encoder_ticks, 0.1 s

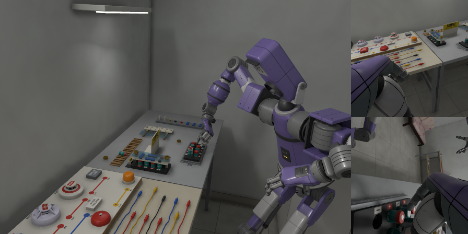R joints 53 125 -88 120 17 43 -20, 250 -411 887, 64 0 -77, 0 100 1, 15, tips 15 26 124, 15 68 126, 7 43 73, -10 41 66. L joints 114 96 -72 115 129 -73 -14, 361 297 1062, -27 -32 -91, -76 64 0, 96, tips 15 12 123, 21 -106 124, 4 -106 125, -13 -107 122. Torso joints 399. Base. Camera 1060 835 1582, -43 -83 -35, -89 44 5
2656,3465,1046,3417,2245,2543,1820,15,15,26,124,15,68,126,7,43,73,-10,41,66,3350,3139,1223,3355,3521,1216,1894,96,15,12,123,21,-106,124,4,-106,125,-13,-107,122,399,0,0,2048

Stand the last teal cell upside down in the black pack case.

2690,3494,1040,3446,2302,2536,1840,15,15,26,124,15,67,126,7,44,74,-10,41,65,3350,3139,1223,3355,3521,1216,1894,96,15,12,123,21,-106,124,4,-106,125,-13,-107,122,399,0,0,2048
